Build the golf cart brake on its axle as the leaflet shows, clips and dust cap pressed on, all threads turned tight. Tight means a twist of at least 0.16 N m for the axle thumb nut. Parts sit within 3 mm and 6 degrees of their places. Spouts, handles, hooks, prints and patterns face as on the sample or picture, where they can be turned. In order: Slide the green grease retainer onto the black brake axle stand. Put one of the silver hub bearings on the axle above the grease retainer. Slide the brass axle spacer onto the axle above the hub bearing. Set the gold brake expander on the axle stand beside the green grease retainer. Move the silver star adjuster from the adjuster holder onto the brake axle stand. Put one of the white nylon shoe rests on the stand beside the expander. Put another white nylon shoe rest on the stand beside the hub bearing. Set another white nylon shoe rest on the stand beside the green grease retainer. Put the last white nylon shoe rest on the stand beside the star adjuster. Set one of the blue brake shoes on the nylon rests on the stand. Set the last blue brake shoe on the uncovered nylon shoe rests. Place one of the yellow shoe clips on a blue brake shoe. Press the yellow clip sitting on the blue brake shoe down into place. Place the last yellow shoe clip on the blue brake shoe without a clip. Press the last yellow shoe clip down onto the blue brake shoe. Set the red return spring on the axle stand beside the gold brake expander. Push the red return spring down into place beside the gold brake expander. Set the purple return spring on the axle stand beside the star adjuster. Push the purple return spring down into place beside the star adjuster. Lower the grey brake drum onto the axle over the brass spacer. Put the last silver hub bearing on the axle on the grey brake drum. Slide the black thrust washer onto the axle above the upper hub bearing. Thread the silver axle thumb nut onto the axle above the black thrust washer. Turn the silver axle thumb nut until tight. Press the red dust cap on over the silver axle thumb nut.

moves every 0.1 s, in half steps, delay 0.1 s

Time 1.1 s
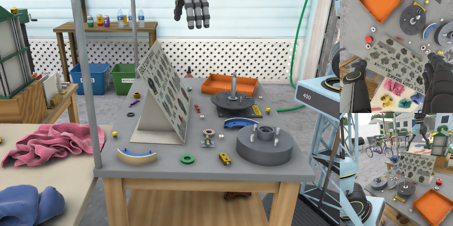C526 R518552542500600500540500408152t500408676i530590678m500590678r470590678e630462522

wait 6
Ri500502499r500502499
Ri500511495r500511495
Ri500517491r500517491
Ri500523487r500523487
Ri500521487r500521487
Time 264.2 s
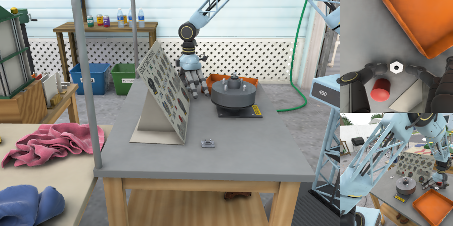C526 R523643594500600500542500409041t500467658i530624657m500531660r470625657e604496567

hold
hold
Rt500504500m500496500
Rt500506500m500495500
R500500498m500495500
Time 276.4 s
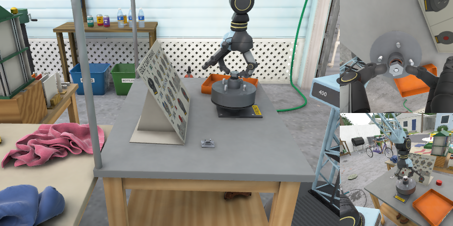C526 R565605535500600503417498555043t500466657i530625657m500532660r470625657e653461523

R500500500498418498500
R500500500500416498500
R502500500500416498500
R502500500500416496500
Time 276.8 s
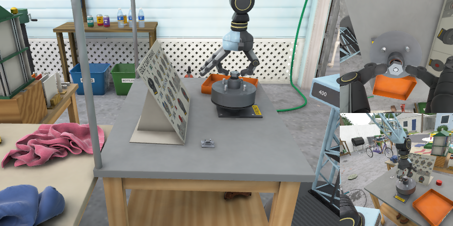C526 R565605535500600503400500497043t500466657i530625657m500532660r470625657e653461524

R500500500500416496500
R500500498500416498500
R500500500500418498500
R500500500500416498500
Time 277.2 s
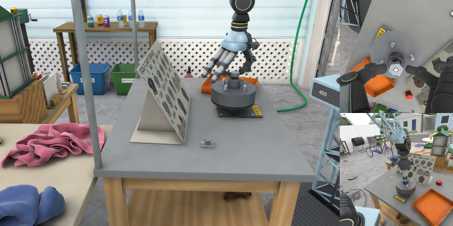C526 R565605535500600503420502440043t500466657i530625657m500532660r470625657e653461525

R500500500500416498500
R502500500500416498500
R500500500500416496500
R500500502500418496500
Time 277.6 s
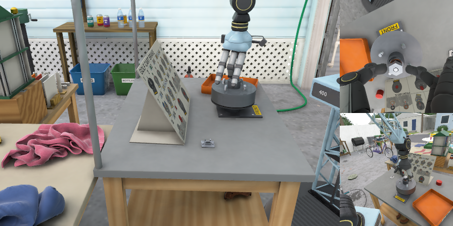C526 R565605535500600503471503404043t500466657i530625657m500532660r470625657e653461525

R500500500500418498500
R502500500500416498500
R500500500500416498500
R500500500500416496500
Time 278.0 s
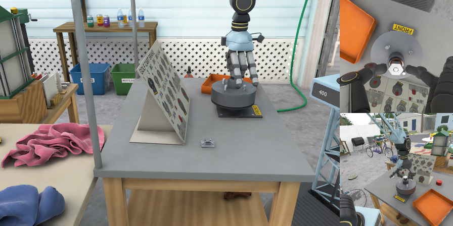C526 R565605535500600503531503405043t500466657i530625657m500532660r470625657e653461526

R500500500500422498500
R500500500500452498500
R500500500500482500500
hold
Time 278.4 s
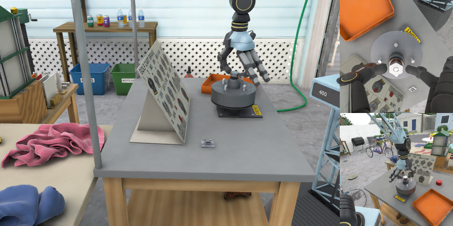C526 R565605535500600503564503423043t500466657i530625657m500532660r470625657e653461527

Rt500503500m500498500
Rt500506500m500495500
Rm500495500
Rt500505500m500495500
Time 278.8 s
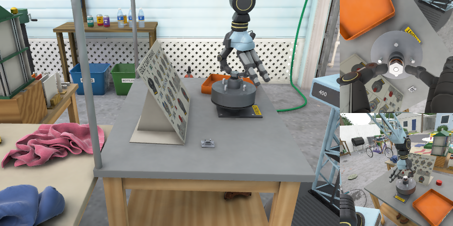C526 R565605535500600503564503423036t500470657i530625657m500529660r470625657e653461527

Rm500495500
Rt500502500m500495500
Rt500497500m500495500
Rt500499500m500498499
Rt500503498i500497502m500493496r500496504
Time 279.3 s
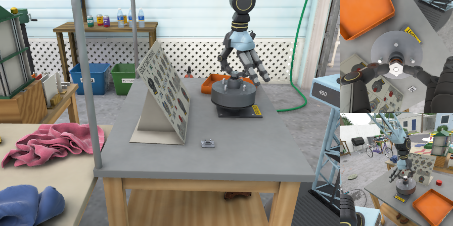C526 R565605535500600503564503423030t500470658i530625657m500524661r470625657e653461527

Rt500508497i500493506m500488494r500493506
R500500502500506500500t500508496i500492507m500486493r500493506
R500498502500534500500t500509497i500492506m500486494r500492506
R500498500500566502500i500492506m500486494r500492506
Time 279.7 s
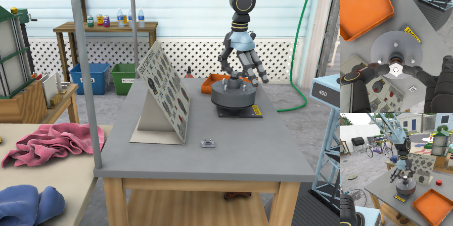C526 R565605535500600503556503417027t500473657i530617664m500523659r470618663e653461527

R500498500500582502500i500492506r500492506
R500498500500584502500i500492505r500492505
R500498500500584502500i500492505r500492505
R500498500500584504500i500495503r500492505
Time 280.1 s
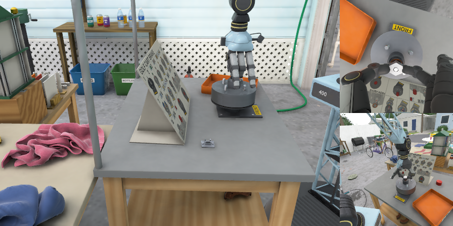C526 R565605535500600503499503400026t500473657i530607671m500523660r470607670e653461526

R500500500500584504500i500494503r500492505
R500498500500584502500e502500502
R500498500500584502500
R500500500500584502500i500495502r500499500
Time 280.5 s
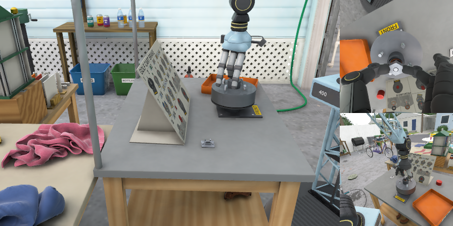C526 R565605535500600503441502419026t500473657i530601673m500523660r470600675e653461525

R500498500500584502500i500495502m500485493
R500498500500584502500
R500500500500584504500i500496502r500497501
R500500500500584504500
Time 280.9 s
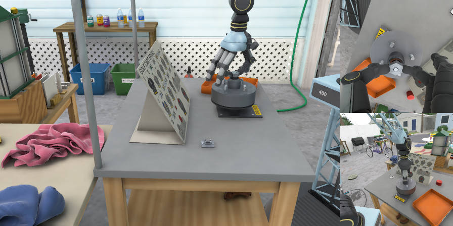C526 R565605535500600503405501469026t500473657i530596675m500523660r470599674e653461524

R500498500500584502500
R500498498502584502500r500497501
R500498500502584502500
R500498498500584504500
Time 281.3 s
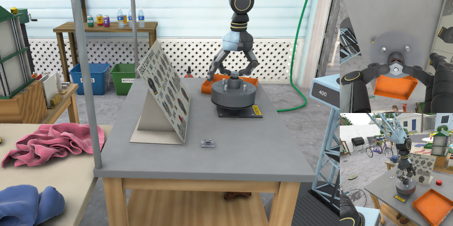C526 R565605535500600503404499530026t500473657i530594677m500523660r470595676e652461523

R500500500500584504500
R500498500500584502500
R500500498502584502500
R500500500502584502500
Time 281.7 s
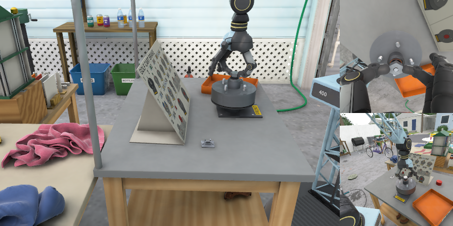C526 R565605535500600503440498580026t500473657i530594677m500523660r470595676e652461522

R498498500500584504500
R498498500500584504500
R500498500502584502500
R498500500502584502500
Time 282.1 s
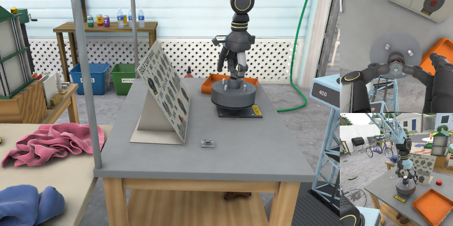C526 R565605535500600503497497600026t500473657i530594677m500523660r470595676e652461521

R498500500500584502500
R498498500500584502500
R498498500502584502500
R498498500502584502500
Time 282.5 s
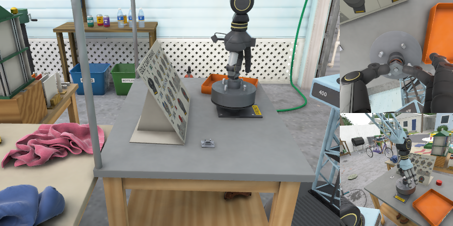C526 R565605535500600503556498583026t500473657i530594677m500523660r470595676e652461520

R498498500500584502500
R498498500500584502500e502500502
R500498500502584502500
R500498500502574502500
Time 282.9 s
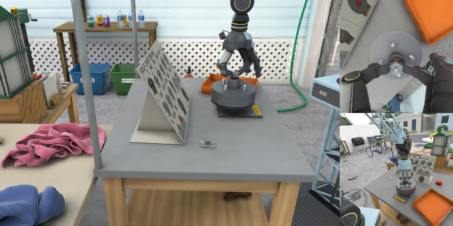C526 R566605535500600503594499535026t500473657i530594677m500523660r470595676e652461520

R498498500500542502500
hold
R500498502500502500500
hold
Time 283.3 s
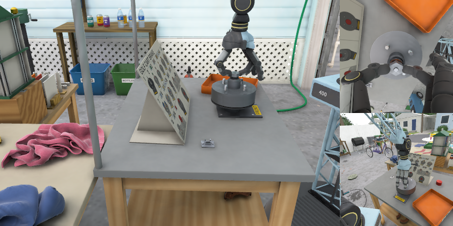C526 R566605535500600503599500516026t500473657i530594677m500523660r470595676e652461519

hold
R498498500500498500500t500505498m500490495
Rt500501500m500497499
Rt500499500m500500501
Rm500501500
R500500502t500499499
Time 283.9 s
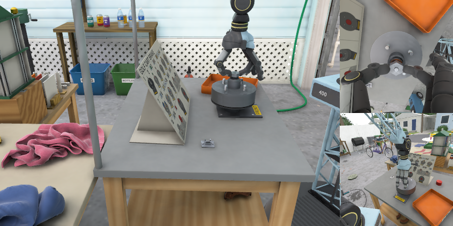C526 R565605535500600503599500517029t500472658i530594677m500525661r470595676e652461519

Rt500499500m500500499
Rt500496500m500503499
Rt500491500i500513494m500508499r500512494
Rt500492500i500519489m500508499r500520489
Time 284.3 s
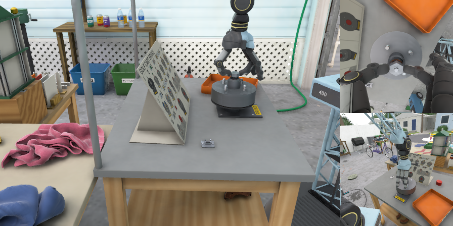C526 R565605535500600503599500517035t500469657i530596676m500528660r470596675e652461519

Rt500496501i500523486m500505500r500520488
Ri500518487m500501500r500518488
Ri500512490r500512491
Rt500501500i500506495r500508493
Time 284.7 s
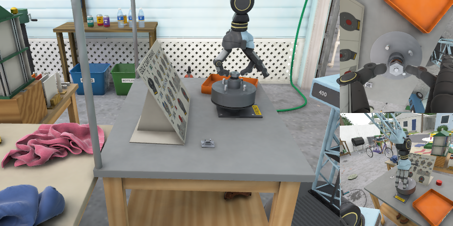C526 R565605535500600503599500517044t500465658i530620662m500533660r470621661e652461519

Ri500505496r500504497
R500500500500490500500i500503497r500503497
R500500500500460498500i500504497
R500500500500430498500i500504497r500502498
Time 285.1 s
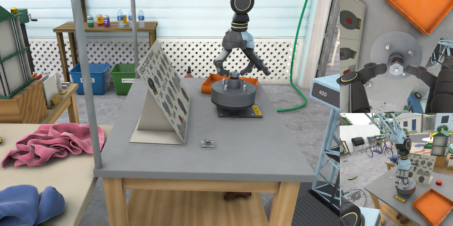C526 R565605535500600503596499529044t500465658i530621661m500532660r470624658e652461519

R500500500500416498500
R500500500500416498500i500502498
R500500500500416498500
R500500500500416498500
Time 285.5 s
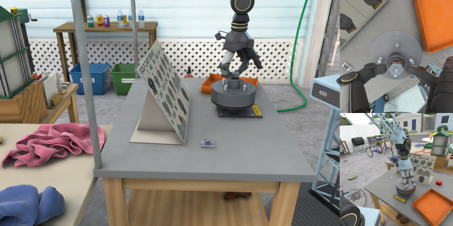C526 R565605535500600503561498579044t500465658i530623658m500532660r470625657e652461520

R500500500500416496500i500502498
R500500500500416496500
R498500500500416498500
R500498500498418498500
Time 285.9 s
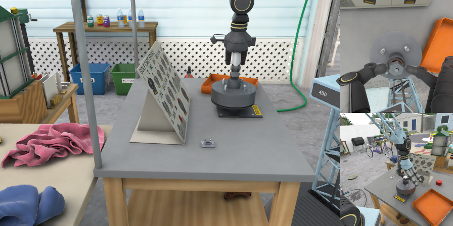C526 R565605535500600503504497600044t500465658i530622659m500532660r470625657e652461521

R500498498498418498500
R500500500500416498500
R500500500500416498500
R500500500500416496500
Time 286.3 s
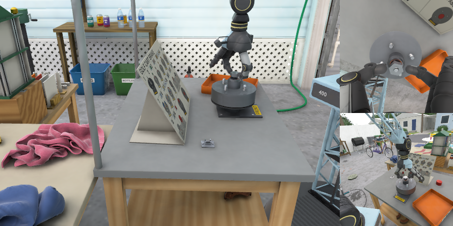C526 R565605535500600503445497584043t500465658i530622659m500532660r470625657e653461522

R500500500500416496500
R500500500500416498500
R502500500500418498500
R500500500500418498500
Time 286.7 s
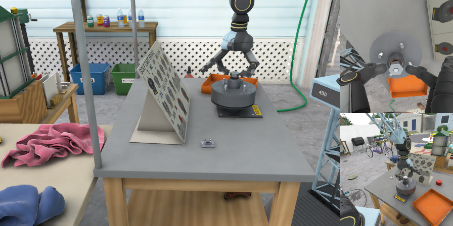C526 R565605535500600503407499536043t500465658i530622659m500532660r470625657e653461523

R500500500500416498500
R500500500500416498500
R500500500500416496500
R500500500500416496500
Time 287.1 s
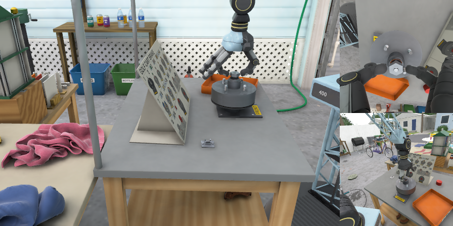C526 R565605535500600503403501475043t500465658i530622659m500532660r470625657e653461524

R500500498498416498500e502500512
R502500500498418498500
R502500502500418498500
R500500500500416498500
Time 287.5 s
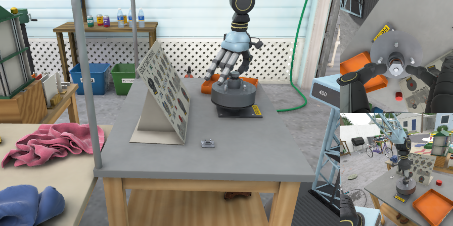C526 R565605535500600503435502424043t500465658i530622659m500532660r470625657e653461525

R500498500500416498500
R500500500500416496500
R500500500500416496500
R500500500500416498500
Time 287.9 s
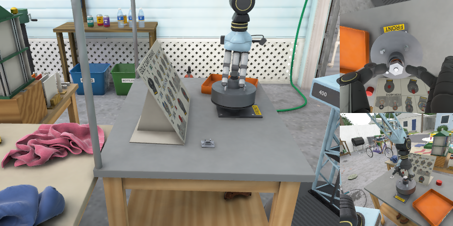C526 R565605535500600503492503400043t500465658i530622659m500532660r470625657e653461526

R502500500500416498500
R502500500500418498500
R500500500500418498500
R500500502500432498500
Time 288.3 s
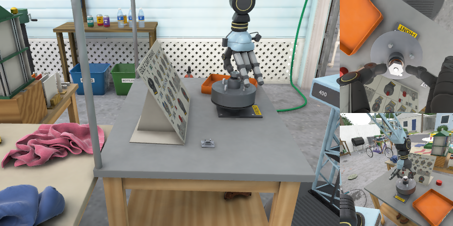C526 R565605535500600503551503414043t500465658i530622659m500532660r470625657e653461527

R500500500500464498500
hold
R500500500500500500500
Rt500505500i500502498m500497500
Rt500506500m500495500
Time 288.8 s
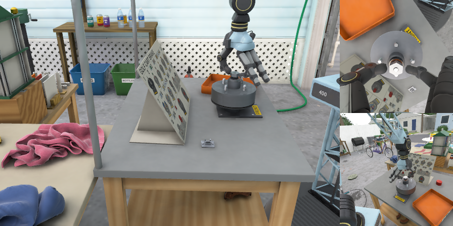C526 R565605535500600503564502423043t500466658i530622659m500532660r470625657e653461527

Rt500506500m500495500
Rt500504500m500495500
Rt500503500m500495500
Rt500503500m500495500
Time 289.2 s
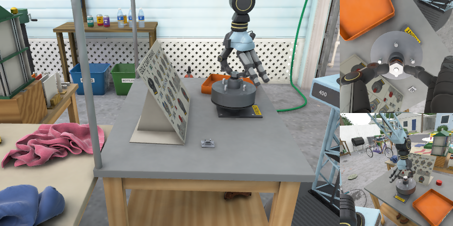C526 R565605535500600503564502423031t500471658i530622660m500526660r470625657e653461527

Rt500499500m500495500
Rt500500499m500498499
Rt500503497i500499500m500493496r500494505
Rt500507496i500496503m500488493r500493506
R500500500500516500500t500508496i500493506m500487493r500493506
R500498500500548502500t500509497i500494505m500486494r500492506
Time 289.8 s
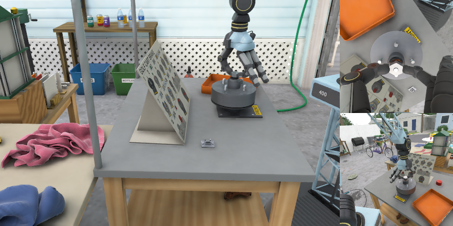C526 R566605535500600503563502422027t500473657i530616665m500523659r470620661e653461527

R498498500500574502500i500495503r500492506
R498498500500582502500i500496503r500492506
R500498500500584502500i500497502m500486494r500492505
R500498500500584504500r500492505
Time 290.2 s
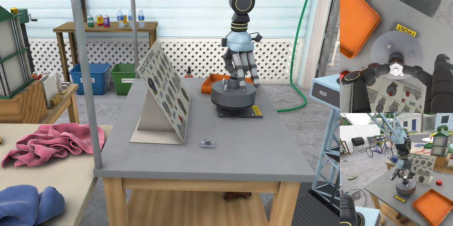C526 R565605535500600503516503401026t500473657i530607671m500523659r470611668e653461526

R500498500500584502500r500492505
R500498500500584502500r500492505
R498500500502584502500i500499501r500493504
R500498500502584502500r500496502
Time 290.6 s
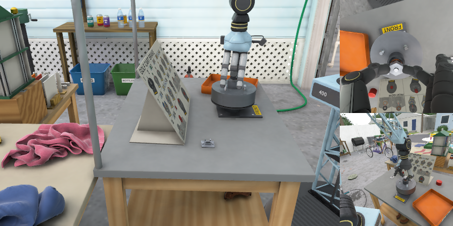C526 R565605535500600503455502411026t500473657i530608670m500523660r470602674e653461525

R500500500500584502500
R500500500500584504500i500500499r500499500
R500498500500584504500
R500498500500584502500r500498501
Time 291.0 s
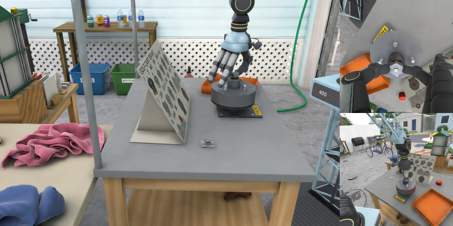C526 R565605535500600503412501453026t500473657i530605672m500523660r470598675e653461524

R500500500500584502500r500497501
R500500500500584502500
R500498500500584502500
R500498500500584502500
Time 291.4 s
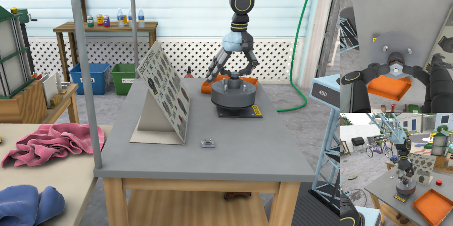C526 R565605535500600503401500513026t500473657i530602674m500523660r470595676e652461523

R500498500502584504500e502500502
R500498500502584504500
R500500502500584502500
R500500500500584502500
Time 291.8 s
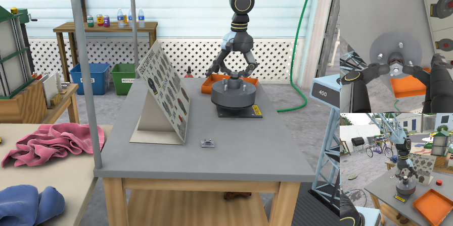C526 R565605535500600503427498568026t500474657i530602674m500523660r470595676e652461523

R500498500500584502500
R500498500502584504500
R500500500502584504500
R500498500500584502500
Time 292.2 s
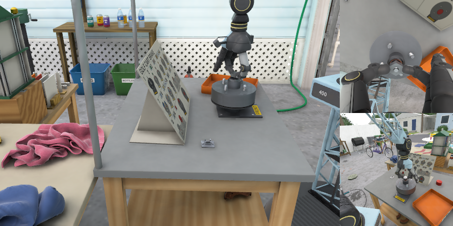C526 R565605535500600503480497598026t500474657i530602674m500523660r470595676e652461522

R500498500500584502500
R500500500500584502500
R500498500502584502500
R500498500502584502500
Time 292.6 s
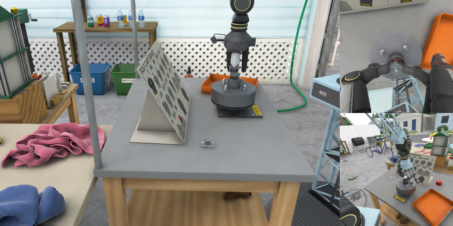C526 R565605535500600503541498591026t500474657i530602674m500523660r470595676e652461521

R500500500500584504500
R500498500500584504500t500507498m500485492
R500498500500584502500
R500500500500582502500
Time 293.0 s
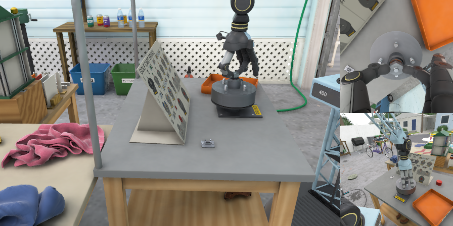C526 R565605535500600503586499550026t500474657i530602674m500523660r470595676e652461519

R500500500500562502500
R500498500500530500500
hold
hold
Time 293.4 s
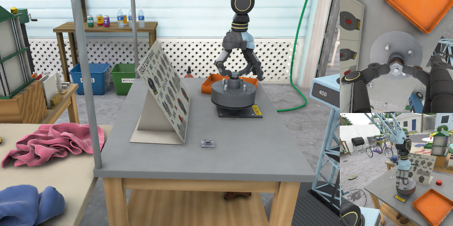C526 R565605535500600503599500516026t500473658i530602674m500523660r470595676e652461519

Rt500505498i500504497m500489495
Rt500502500i500501499m500497499
Rt500499500i500501500m500501500
hold
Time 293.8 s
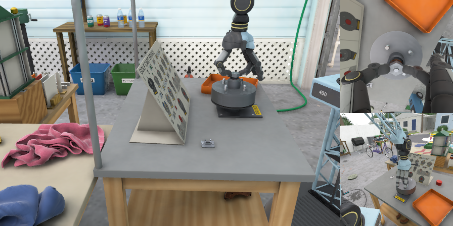C526 R565605535500600503599500517028t500473658i530599676m500524661r470595676e652461519

Rt500499499
Rt500499499m500500499
Rt500496500i500505497m500504500r500505497
Rt500492500i500511493m500508499r500514492
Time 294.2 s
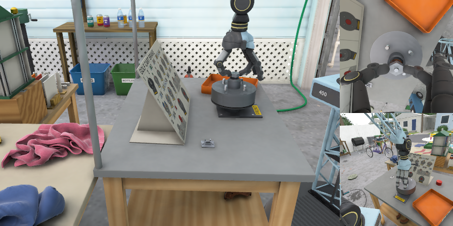C526 R565605535500600503599500517031t500471657i530603674m500526660r470596676e652461519

R500500500i500516489r500517491
Rt500496500i500511492m500504499r500516490
Rm500501500r500514491
Ri500505496r500513490
